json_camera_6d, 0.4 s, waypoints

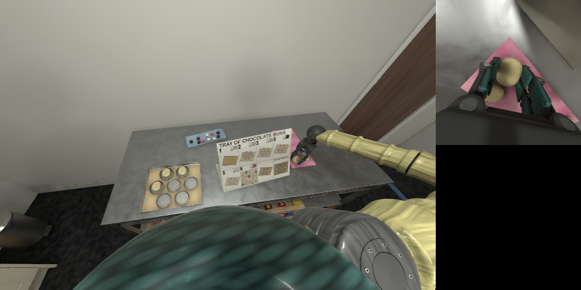R 512 85 931, 1 64 77, -63 -60 50, 42. Base. Head -20 50. Camera 1627, -1 -64 -77
{"arm": {"position": [0.512, 0.085, 0.931], "rotation": [-0.780, 0.487, -0.394, -0.626, -0.598, 0.500], "gripper": 0.042}, "base": [0.000, 0.000, 0.000], "head": [-0.349, 0.873]}

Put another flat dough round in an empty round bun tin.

{"arm": {"position": [0.493, -0.009, 0.923], "rotation": [-0.780, 0.490, -0.390, -0.626, -0.602, 0.496], "gripper": 0.042}, "base": [0.000, 0.000, -0.001], "head": [-0.347, 0.872]}
